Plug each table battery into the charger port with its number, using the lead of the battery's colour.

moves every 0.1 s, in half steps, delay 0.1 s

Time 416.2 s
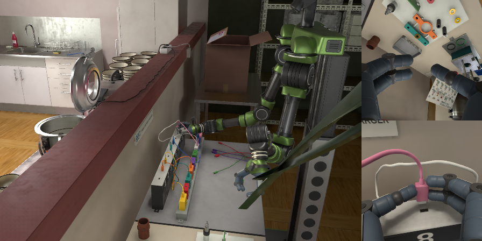C523 R493724755404503529529495596011t500486628i512514630m488514630e627687732 L562688517460591486552509415025t500521629i512480631m488480630e617686596

R505508504501498502500
R508518504t500512494i500485489m500486491
R506520505
R504518505
R500512503
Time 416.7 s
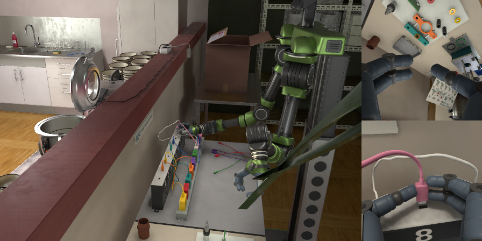C523 R494727755404502528528494596011t500486628i512514630m488514630e626686733 L562688517460591486552509415025t500521629i512480631m488480630e617686596

R501512502
R500510500
R503512500
R503514500
R503518500502498499500
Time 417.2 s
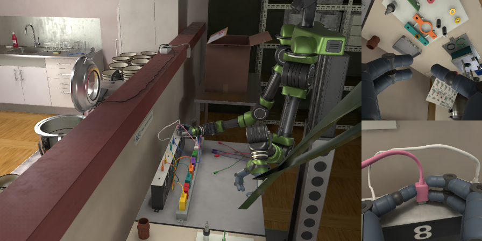C523 R493729755404502528528494596011t500486628i512514630m488514630e625686733 L562688517460591486552509415025t500521629i512480631m488480630e617686596

R503522500
R503524500
R504526502
R506528501t500515490i500487493m500488494
hold
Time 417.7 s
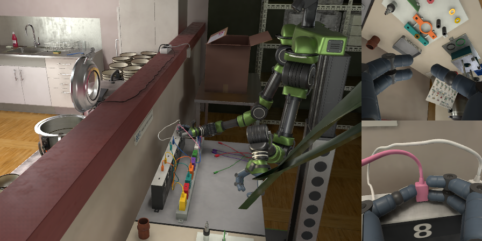C523 R493731755404502527527493596011t500486628i512514630m488514630e623685734 L562688517460591486552509415025t500521629i512480631m488480630e617686596

hold
R502514503
R502506503
R502504503
R502502503
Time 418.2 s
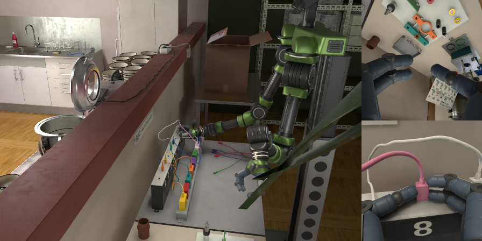C523 R494731755404502527527493596011t500487627i512515630m488514630e623685734 L563688517460591486552510415025t500521629i512480631m488480630e617686596

hold
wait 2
R501500502t500511494i500489495m500490495
R503498500t500504498i500496499m500496499
R518490497499500491500t500499500i500501500m500501500
R535482494497498482500t500498500i500502500m500502500
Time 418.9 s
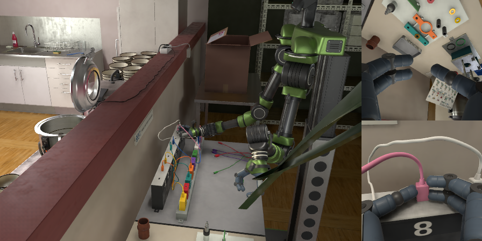C523 R494731755404503527527493596012t500486627i512515630m488515631e625686733 L562688517460591486552509415025t500521629i512480631m488480630e617686596

R551472505505492472500t500497499i500504499m500503499
R559466524514484468500t500497500i500504500m500503499
R563464546526476461500t500496501m500503500
R566466564535468455500t500496502i500502500
R566468571541464451500m500502500
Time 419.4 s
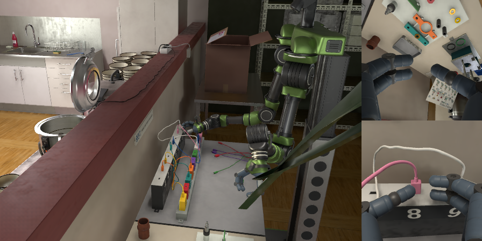C523 R502726757404518521518484597020t500482627i512519630m488519630e636689731 L562687517460591486552509415025t500521629i512480631m488480630e617686596

R565470574542462452500i500501500m500501500
R562470569541462458500t500499501
R555474559536464464500t500499501
R538480539524474475500
R520488520 L503498500
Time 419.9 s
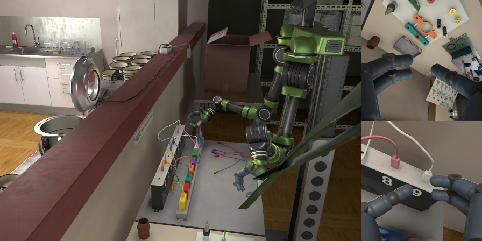C523 R515720770410544505484457589024t500479629i512520630m488520630e635688735 L562687517461591486552509415025t500521629i512480631m488480630e617686596

hold
hold
hold
hold
hold
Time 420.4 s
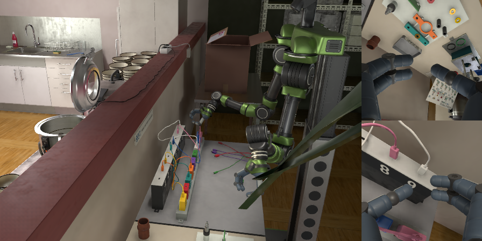C523 R517719772413549502476453585025t500479630i512520630m488520630e633687737 L562687517460591486552509415025t500521629i512480631m488480630e617686596

R527502490515484497500
R555508478529468492500
R592514463548446485500
R613522455562430480500
R625532452569420475500
R624546453570416474500
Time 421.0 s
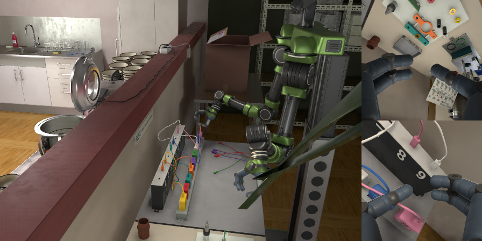C523 R531722766418557491450436558025t500479630i512520630m488520630e640689732 L562687517460591486552509415025t500521629i512480631m488480630e617686596

R618558455568414471500
R610570458565412468500
R602578464560412464500
R591582469555414460500
R571588476550416457500
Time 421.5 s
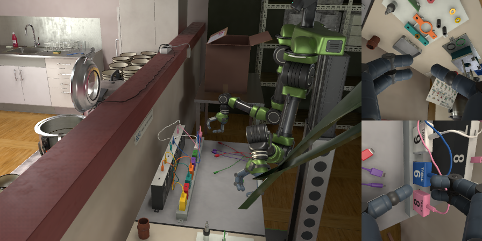C523 R553734758439577480423437493025t500479630i512520630m488520630e648690726 L562687517460591486552509415025t500521629i512480631m488480630e617686596

R550594481549416455500
R518602487548418453500
R493606493548420453500
R476602498540432456500
R474590499532444462500
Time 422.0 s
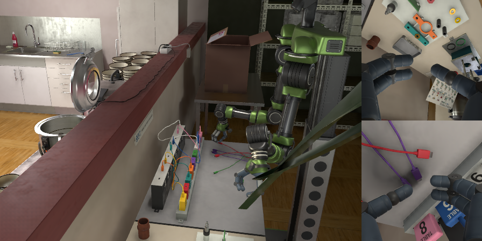C523 R562754754479597485431475432025t500479630i512520630m488520630e645690727 L562687517460591486552509415025t500521629i512480631m488480630e617686596

R483560500520466476500
R493530500511482487500
hold
hold
R501498502
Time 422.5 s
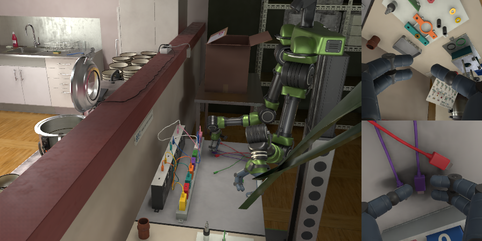C523 R559766754499600497449497414025t500479630i512520630m488520630e634688728 L562688517461591486552509415025t500521629i512480631m488480630e617686596

hold
hold
hold
R500500503
hold
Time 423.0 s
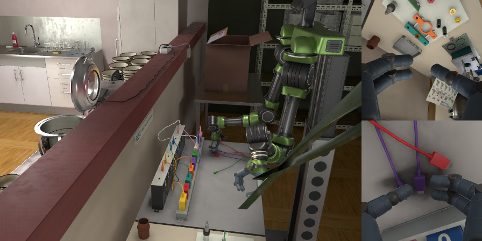C523 R559766754499600497449497414025t500479630i512520630m488520630e634688728 L562688517461591486552509415025t500521629i512480631m488480630e617686596

hold
hold
R501510502t500501500
R501520502501498502500t500504498i500498499m500497499
R503530500t500501500i500500501m500499500
R503532500t500505498i500496499m500496499
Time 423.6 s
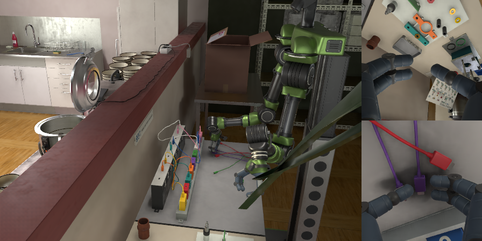C523 R559768754499600498449497414022t500481629i512519630m488519630e633688728 L562687517460591486552509415025t500521629i512480631m488480630e617686596

R503528500t500499501i500500501m500500501
R501522502
hold
Rm500501500
hold
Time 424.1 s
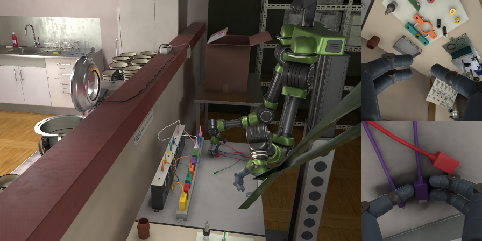C523 R559773754498600498449497414021t500481629i512519631m488518631e631688728 L562687517460591486552509415025t500521629i512480631m488480630e617686596

Rt500504501i500496500m500495500
Ri500495500
Rt500505500i500495500m500495500
Rt500499500i500495500m500500499
R503504500t500503498i500498498m500497498
Rt500510494i500493496m500492496
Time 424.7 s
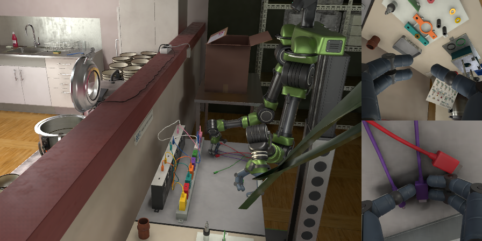C523 R559773754498600498449497414015t500483630i512515631m488515631e631688728 L562688517460591486552509415025t500521629i512480631m488480630e617686596

Rt500516490i500490494m500488494
Rt500516490i500489494m500488494
Ri500488494m500488494
R503500500t500513492m500487494
Rt500512493i500489494m500488494
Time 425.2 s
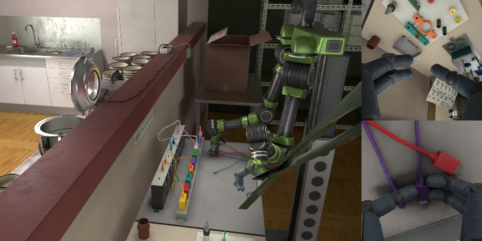C523 R559773754498600498450497414012t500486627i512515630m488515630e631688728 L562687517460591486552509415025t500521629i512480631m488480630e617686596

Rt500509496i500491496m500491496
hold
hold
hold
R504470502496500505500
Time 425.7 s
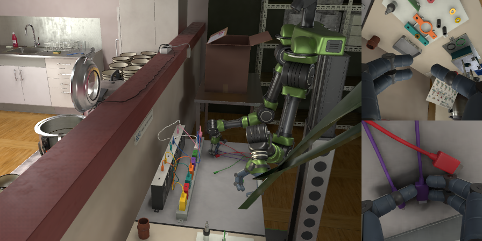C523 R559773754498600498450497414012t500485628i512515630m488514630e632688728 L562687517460591486552509415025t500521629i512480631m488480630e617686596

R507436503489498513500
R516394506477496526500
R527366507465494537500
R539352509460492544500t500511494i500490494m500490495
R544346510459490549500t500512493i500489494m500488494
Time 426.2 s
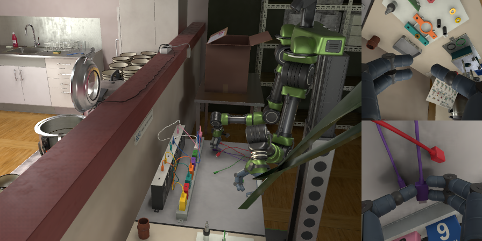C523 R560760754487598488452483414012t500485628i512515630m488514630e643689727 L562688517461591486552509415025t500521629i512480631m488480630e617686596

R545346512461488548500t500514492i500488493m500487493
R545346512462490550500
R547348513463490548500
R547348513463492548500i500487493
R547348513465492547500
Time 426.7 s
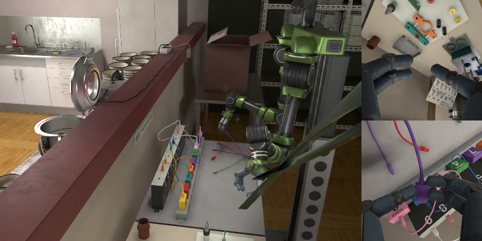C523 R569725756455579458472443422012t500486628i512515630m488514630e660689718 L562687517460591486552509415025t500521629i512480631m488480630e617686596

R547348513466492549500
R544350510467490551500
R540350508470488554500
R532350504471488555500
R526348501472490557500
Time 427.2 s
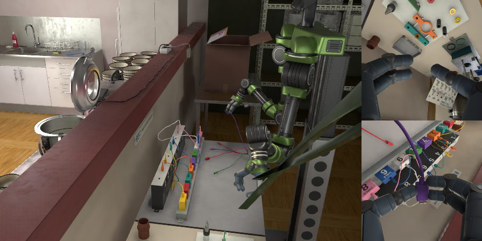C523 R577697757437551441497424436012t500486628i512515630m488514630e657689715 L562687517460591486552509415025t500521629i512480631m488480630e617686596

R516348496468490558500
R509348491464490556500
R501348487459490552500
R494348482454488545500
R490350475450482536500
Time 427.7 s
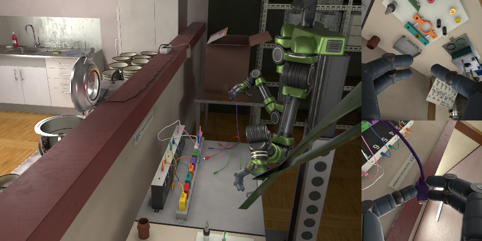C523 R579665756429511430533417454012t500486628i512515630m488514630e652690719 L562687517460591486552509415025t500521629i512480631m488480630e617686596

R484352467447476526500
R475356454446470514500
R462364441447464501500
R451376425450462489500
R443392413454462481500
